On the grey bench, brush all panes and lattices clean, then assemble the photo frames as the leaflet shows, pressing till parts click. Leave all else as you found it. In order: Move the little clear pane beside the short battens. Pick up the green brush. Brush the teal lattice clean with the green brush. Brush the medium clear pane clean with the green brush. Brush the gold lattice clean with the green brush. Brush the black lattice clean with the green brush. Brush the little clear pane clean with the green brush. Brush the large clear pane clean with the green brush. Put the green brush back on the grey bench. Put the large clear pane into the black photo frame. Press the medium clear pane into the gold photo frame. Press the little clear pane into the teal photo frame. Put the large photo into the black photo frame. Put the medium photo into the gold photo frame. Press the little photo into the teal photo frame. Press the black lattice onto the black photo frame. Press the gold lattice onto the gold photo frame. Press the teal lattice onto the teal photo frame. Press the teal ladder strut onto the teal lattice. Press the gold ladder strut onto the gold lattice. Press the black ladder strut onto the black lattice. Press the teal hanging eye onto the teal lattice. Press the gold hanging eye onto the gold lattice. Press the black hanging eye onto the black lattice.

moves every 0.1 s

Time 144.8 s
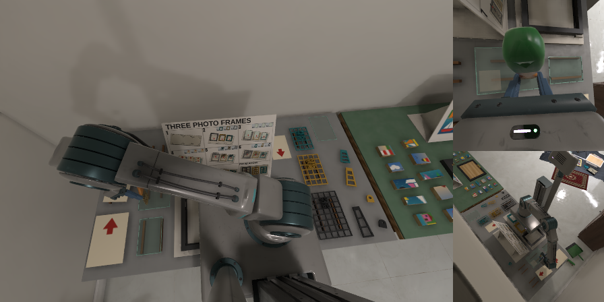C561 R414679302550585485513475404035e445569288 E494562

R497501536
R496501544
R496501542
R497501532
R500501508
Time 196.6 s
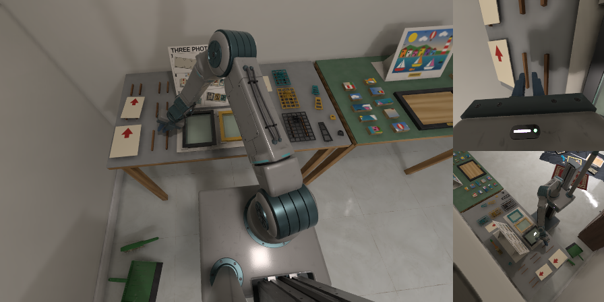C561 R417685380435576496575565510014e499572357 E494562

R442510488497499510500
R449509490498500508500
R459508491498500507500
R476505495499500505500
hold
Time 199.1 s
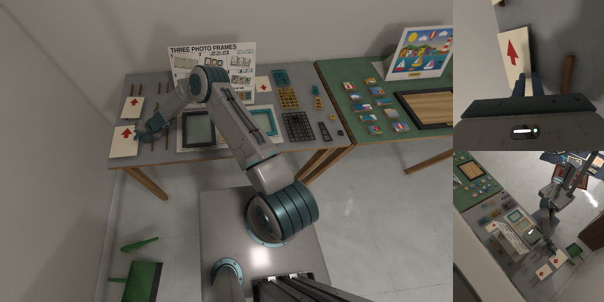C561 R384696373424565491564576507013e484593357 E494562

R498503499
R498504499500500500497
hold
R498503500500500500497
hold
R499501501
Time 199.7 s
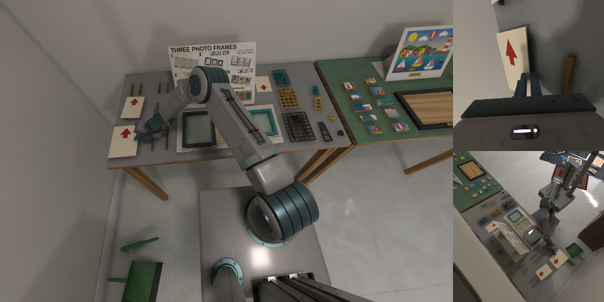C561 R384696373424564491564576508007e484594357 E494562

R499494500500500500497
R498485500500500501500
R496477500
R495473500500501502500
R491472499
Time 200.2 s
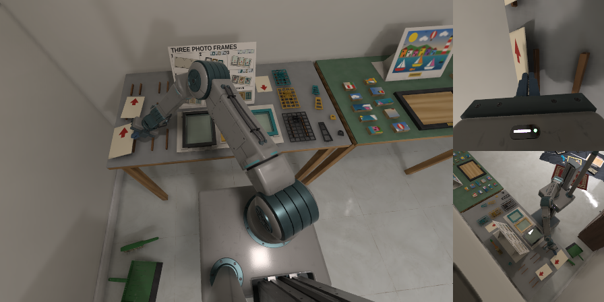C561 R382688373423563491563578507002e485588356 E494562

R489472499500500501497
R490468499500499501500
R494467499500500501500
R498464500
R500466500
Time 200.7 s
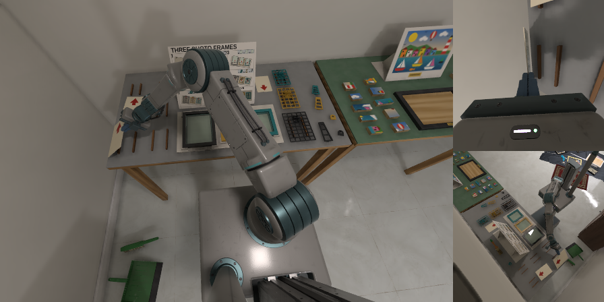C561 R379672373422562491561579507001e484576352 E494562

R500478500
hold
hold
hold
R524495504e516490505
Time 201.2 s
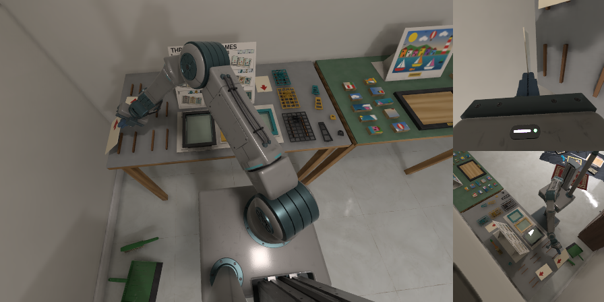C561 R379667373422562491561579507001e484572350 E494562

R547492509e535481510
R562490513499500501500e546479512
R561492512e545482510
R559494511500499501500e543484507
R560496511500499501500e541485505
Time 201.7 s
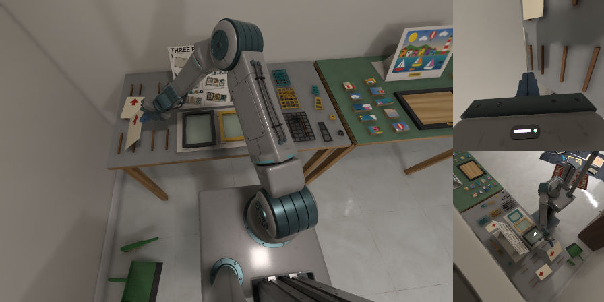C561 R403663377421561491561579507001e505563354 E494562

R562498512e539488503
R561500512500500501500e537490502
R560503512
R560504511499500501500
R560506511
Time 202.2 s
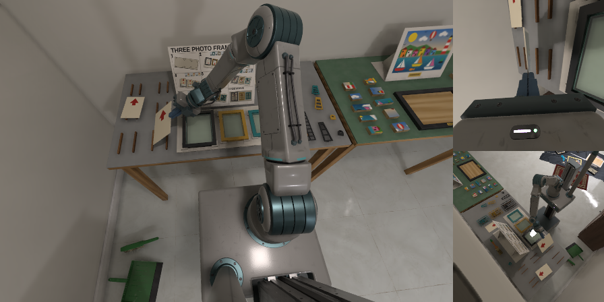C561 R437663384420560491559580507001e524558356 E494562

R559508511
R557509511500499501500
R554510510
R548510509
R539509507
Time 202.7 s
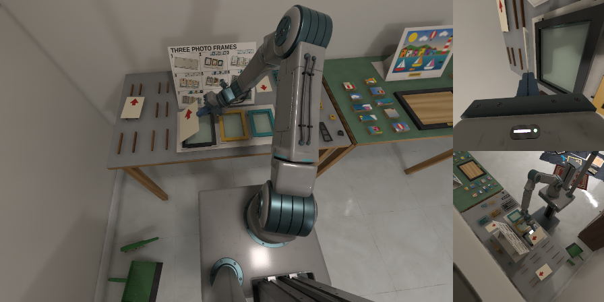C561 R465668390420559490558581507001e539559356 E494562

R523506504
R508502502
hold
R500500500
hold
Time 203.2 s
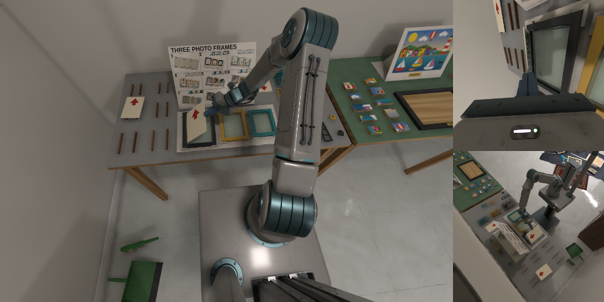C561 R471669391420559490558581507001e542560357 E494562

hold
hold
hold
hold
R498502500504501502500
R496505499507502503500
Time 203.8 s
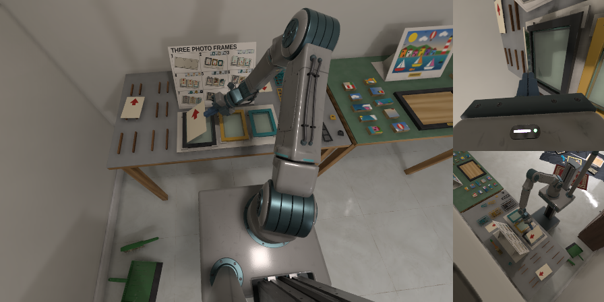C561 R471670391419558493557582510001e543561357 E494562

R497509499506501502500
R499511499
R499508497
R500503495
R500500495
